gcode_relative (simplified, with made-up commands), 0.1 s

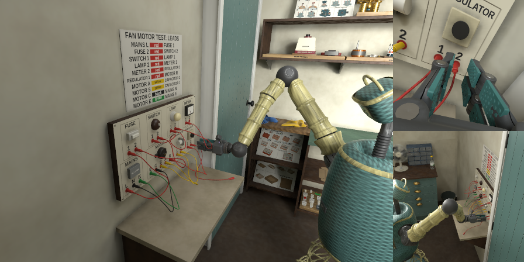R 788 -321 961, 93 -35 -9, -34 -93 11, 24. Base. Camera 617 922 1500, 15 -93 -34, -99 -17 2

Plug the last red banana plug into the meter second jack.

G91 G1 X-24.1 Y8.0 Z0.4
